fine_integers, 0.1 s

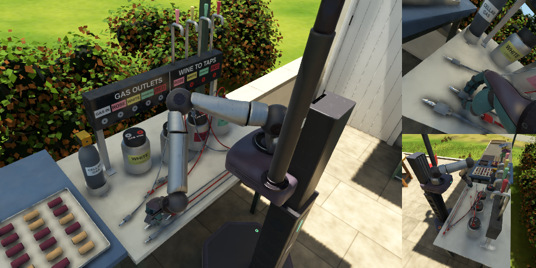R 270 409 22, 0 5 -100, 100 -3 0, 20, tips 15 29 124, 24 64 125, 6 64 125, -10 40 66, -22 39 59. Base. Camera -287 766 993, 53 -57 -62, -70 -71 5
27049,40915,2246,-22239,-21664,-496,2004,1525,2892,12431,2354,6408,12524,601,6384,12538,-990,4015,6579,-2166,3927,5929,0,0,0

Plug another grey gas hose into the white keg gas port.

27058,40927,1365,-22243,-21662,-506,2013,1522,2892,12432,2407,6467,12588,600,6399,12545,-993,4015,6561,-2148,3929,5936,-12,0,0
